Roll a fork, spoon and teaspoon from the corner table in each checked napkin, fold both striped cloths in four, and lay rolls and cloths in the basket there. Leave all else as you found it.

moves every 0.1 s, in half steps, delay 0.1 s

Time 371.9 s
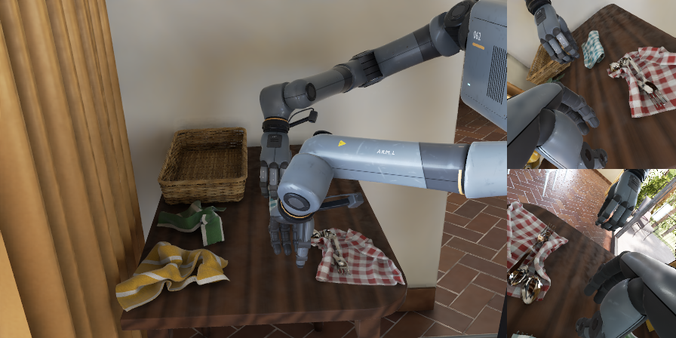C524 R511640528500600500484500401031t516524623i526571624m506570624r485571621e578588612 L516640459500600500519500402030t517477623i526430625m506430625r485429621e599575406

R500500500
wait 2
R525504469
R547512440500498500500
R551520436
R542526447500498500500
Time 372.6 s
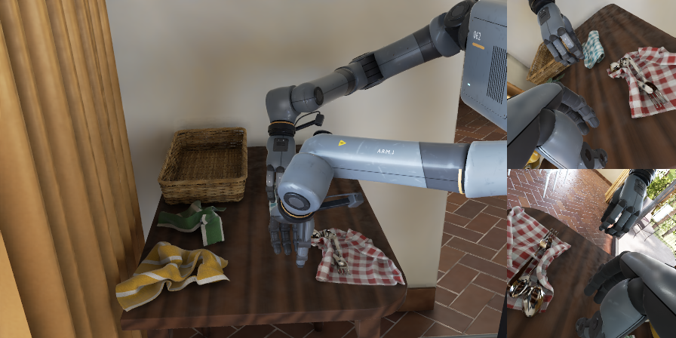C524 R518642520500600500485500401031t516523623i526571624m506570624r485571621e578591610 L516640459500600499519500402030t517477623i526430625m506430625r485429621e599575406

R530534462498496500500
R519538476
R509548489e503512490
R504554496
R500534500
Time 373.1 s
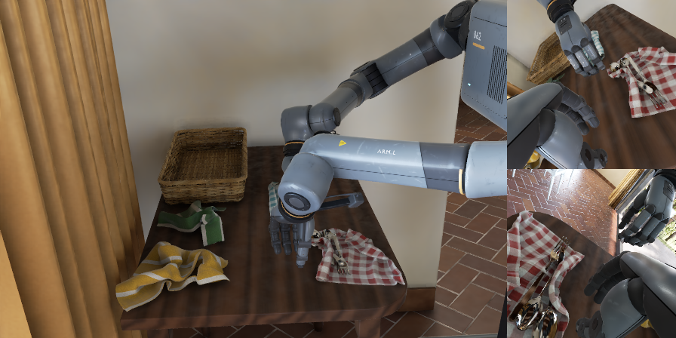C524 R524651512500600499487499401031t516523623i526571624m506570624r485571621e579595606 L516640459500600499519500402030t517477623i526430625m506430625r485429621e599575405

R500512502
hold
hold
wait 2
R502498498
hold
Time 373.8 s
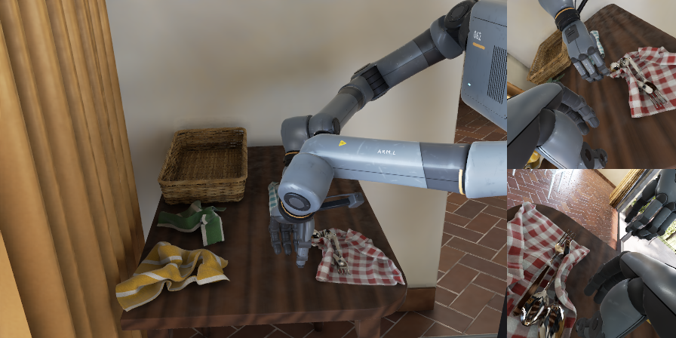C524 R524656512500600499487499401031t516523623i526571624m506570624r485571621e579596606 L516640459500600499519500402030t517477623i526430625m506430625r485429621e599575406

R500498500
hold
hold
R504510496500490500500
R507520493500484500500
R505524495500486500500
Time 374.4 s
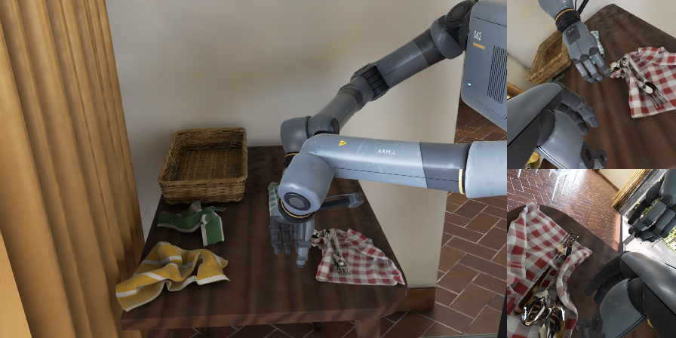C524 R524658511500600499493499400031t516523623i526571624m506570624r485571621e578596604 L516640459500600499519500402030t517477623i526430625m506430625r485429621e599575406

R502522498500490500500
R502518500
R502516500
R500514502
R500510500
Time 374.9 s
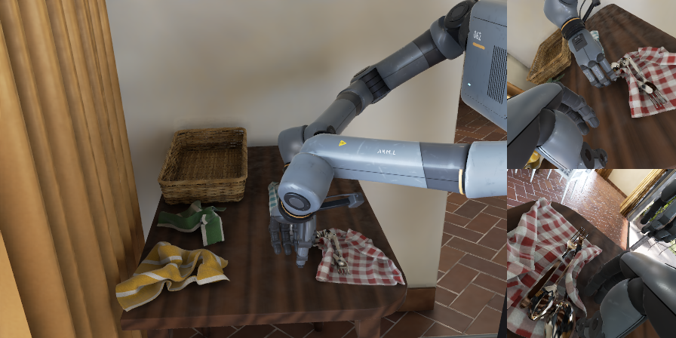C524 R525662511500600499498499400031t516523623i526571624m506570624r485571621e578597602 L516640459500600499519500402030t517477623i526430625m506430625r485429621e599575406

R500508500
R500508500
hold
Rt500499500
hold
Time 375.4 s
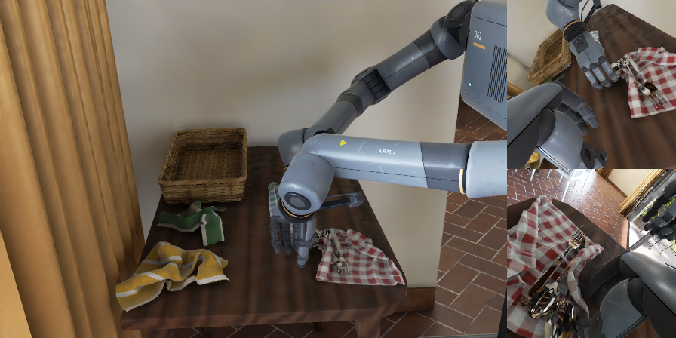C524 R525664510500600499498499400031t517523623i526571624m506570624r485571621e579598602 L516640459499600499519500402030t517477623i526430625m506430625r485429621e599575406

hold
Rt500502500i500499500m500497500r500497500
Rt500504500i500497500m500495500r500495500
R500504500m500495500r500495500
Ri500497500m500495500r500495500
Rt500503500i500497500m500495500r500495500
Rt500504500i500497500m500495500r500495500
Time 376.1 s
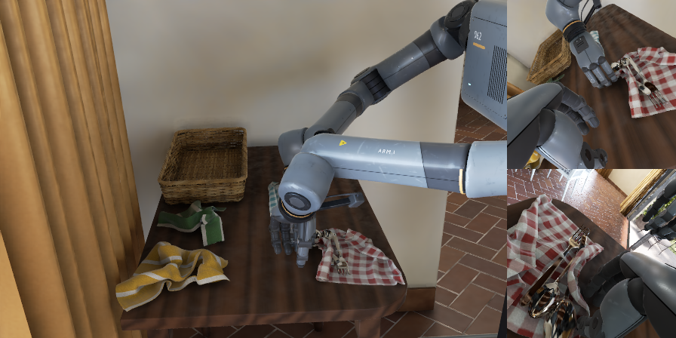C524 R525664511500600499498499400023t517526623i525567624m506564625r486564621e578598602 L516640459499600499519500402030t517477623i526430625m506430625r485429621e599575406

Ri500497500m500495500r500495500
Rt500504500i500497500m500495500r500495500
Rt500504500i500497500m500495500r500495500
Rt500504500i500497500m500495500r500494500
Rt501505500i500496500m500495500r501494500
